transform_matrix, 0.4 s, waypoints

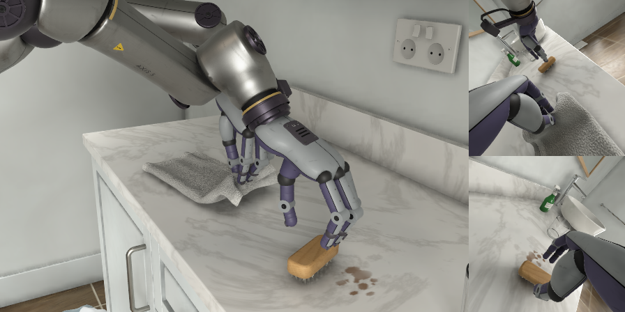R 649 -257 72, 3 -2 -100, 51 -86 4, 56, tips 16 16 137, 26 87 138, 5 88 138, -15 88 134. L 636 -20 54, 0 -2 -100, -29 96 -2, 3, tips 17 -39 137, 23 -59 139, 5 -58 138, -12 -53 134. Camera 340 -775 391, 33 88 -35, 94 -35 1
right matrix: 0.860 0.510 0.030 0.649 0.510 -0.860 -0.024 -0.257 0.014 0.036 -0.999 0.072; gripper: 0.056; thumb: 0.016 0.016 0.137; index: 0.026 0.087 0.138; middle: 0.005 0.088 0.138; ring: -0.015 0.088 0.134
left matrix: -0.956 -0.294 -0.001 0.636 -0.294 0.955 -0.024 -0.020 0.008 -0.022 -1.000 0.054; gripper: 0.003; thumb: 0.017 -0.039 0.137; index: 0.023 -0.059 0.139; middle: 0.005 -0.058 0.138; ring: -0.012 -0.053 0.134

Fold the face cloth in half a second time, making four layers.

right matrix: 0.860 0.510 0.030 0.649 0.510 -0.860 -0.024 -0.257 0.013 0.036 -0.999 0.072; gripper: 0.055; index: 0.025 0.087 0.138
left matrix: -0.956 -0.295 0.003 0.618 -0.294 0.954 -0.055 0.039 0.014 -0.054 -0.998 0.109; gripper: 0.000; thumb: 0.021 -0.075 0.121; index: 0.021 -0.037 0.128; middle: 0.005 -0.045 0.132
